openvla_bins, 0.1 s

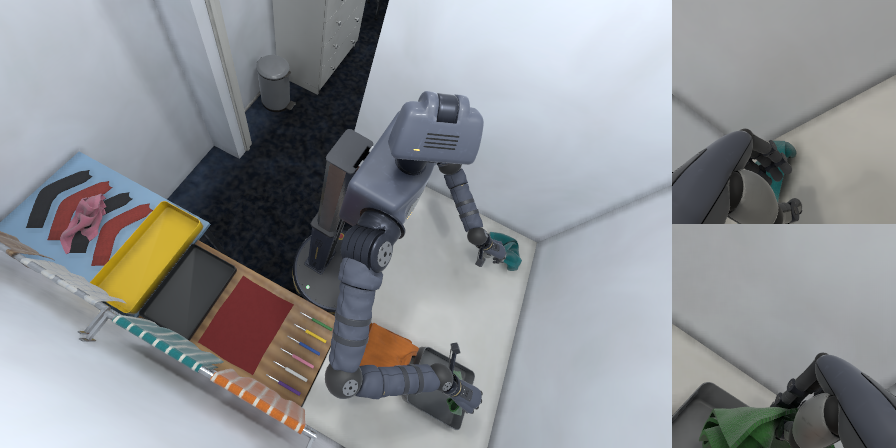R 431 564 1005, 16 50 85, 87 33 -36, 6, tips 4 29 124, 21 47 125, 4 52 127, -13 52 123, -28 49 110. L 680 158 1325, 13 42 90, -97 -14 21, 28, tips 15 -25 125, 21 -69 125, 4 -68 125, -12 -68 122, -27 -71 109. Base. Camera 2085, 12 -37 -92

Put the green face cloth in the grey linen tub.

130 130 130 128 128 128 0 128 128 128 128 128 128 128 128 128 128 128 128 128 128 128 128 128 128 128 128 128 75 128 128 128 128 128 128 128 128 128 128 128 128 128 128 128 128 128 128
